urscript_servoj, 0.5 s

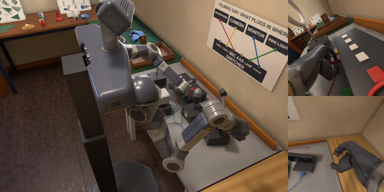R joints 43 32 -10 123 25 -111 30, 443 -329 318, 24 35 -90, 82 -57 0, 29, tips 15 25 124, 23 69 126, 6 69 125, -10 40 66, -21 39 60. L joints 22 65 -119 60 40 -91 159, 533 295 26, 23 23 -94, 8 -97 -22, 0, tips 16 -35 106, 21 -55 108, 7 -45 62, -10 -43 56, -22 -42 51. Torso joints 687. Base. Camera -101 -713 1011, 26 70 -67, 93 -36 -1
servoj([0.7440, 0.5536, -0.1804, 2.1485, 0.4406, -1.9360, 0.5259]) # right
rq_move(178) # right
set_thumb([0.015, 0.025, 0.124]) # right
set_index([0.023, 0.069, 0.126]) # right
set_middle([0.006, 0.069, 0.125]) # right
set_ring([-0.010, 0.040, 0.066]) # right
set_little([-0.021, 0.039, 0.060]) # right
servoj([0.3908, 1.1279, -2.0696, 1.0515, 0.7040, -1.5919, 2.7669]) # left
rq_move(254) # left
set_thumb([0.016, -0.035, 0.106]) # left
set_index([0.021, -0.055, 0.108]) # left
set_middle([0.007, -0.045, 0.062]) # left
set_ring([-0.010, -0.043, 0.056]) # left
set_little([-0.022, -0.042, 0.051]) # left
set_torso([0.687])
set_base([0.000, 0.000, 0.0000])

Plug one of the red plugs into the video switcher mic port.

servoj([0.7425, 0.5566, -0.1812, 2.1459, 0.4398, -1.9365, 0.5276]) # right
servoj([0.3749, 1.1375, -2.0817, 1.0279, 0.7174, -1.5720, 2.7732]) # left
rq_move(255) # left
set_thumb([0.018, -0.050, 0.098]) # left
set_index([0.022, -0.041, 0.098]) # left
set_ring([-0.010, -0.042, 0.056]) # left
set_little([-0.022, -0.042, 0.050]) # left
set_base([0.000, 0.000, 0.0001])
